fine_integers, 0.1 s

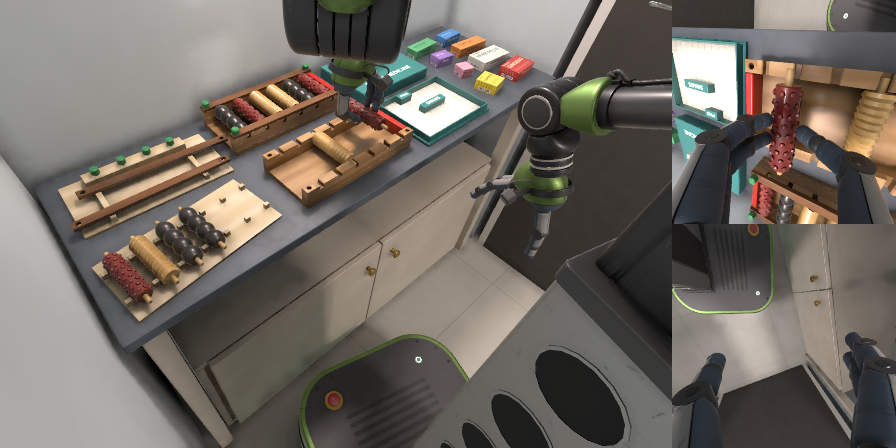R 176 -211 804, 21 2 -98, 97 10 21, 126, tips 0 -75 146, 12 74 147, -12 74 147. L 479 -55 894, 12 -37 -92, -29 88 -38, 25, tips 0 21 145, 12 -20 147, -12 -20 147. Base. Camera -121 314 1350, 57 -31 -76, -43 -90 5
17610,-21139,80403,20072,22202,2391,12610,0,-7486,14558,1151,7369,14671,-1152,7369,14671,47856,-5543,89391,-4838,29831,-5964,2458,0,2136,14480,1152,-2032,14653,-1151,-2033,14652,0,0,0

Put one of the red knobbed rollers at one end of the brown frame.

17608,-21132,80404,20072,22203,2384,12610,0,-7483,14560,1151,7360,14675,-1152,7360,14675,49126,-9941,88654,-4504,29470,-7221,956,0,1099,14121,1151,-1132,14369,-1152,-1133,14367,9,5,1
